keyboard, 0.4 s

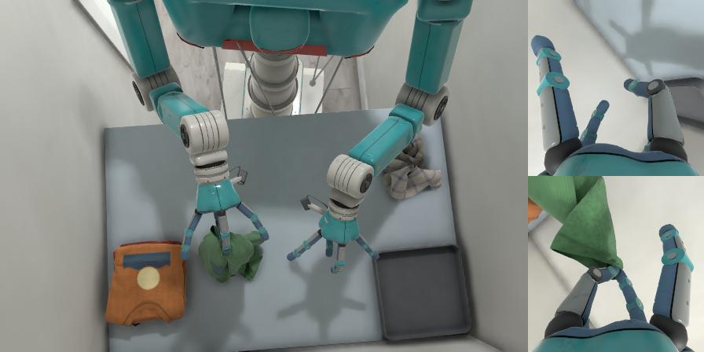R -71 803 -24, 15 36 -92, 24 -91 -32, 0, tips 0 -3 123, 75 0 122, 0 5 124, -75 0 122. L 148 946 -60, -8 62 -78, -9 78 62, 34, tips 0 24 123, 92 0 112, 0 -24 123, -96 0 109. Base. Camera 1932, 0 99 13, 100 0 0

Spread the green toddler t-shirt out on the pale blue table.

R> a13 f46 w40 i6 j2
